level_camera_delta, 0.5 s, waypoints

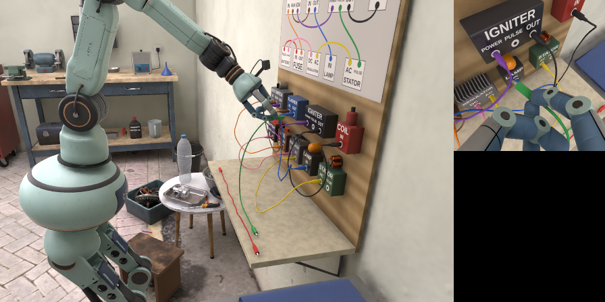R 142 252 930, 71 64 -31, -64 38 -67, 15, tips 0 28 100, 8 6 146, -6 7 145. Base. Camera 547, 0 37 93, 100 -1 0

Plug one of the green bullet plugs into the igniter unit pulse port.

R553524470493527506497i487498494m513497493 B500500500
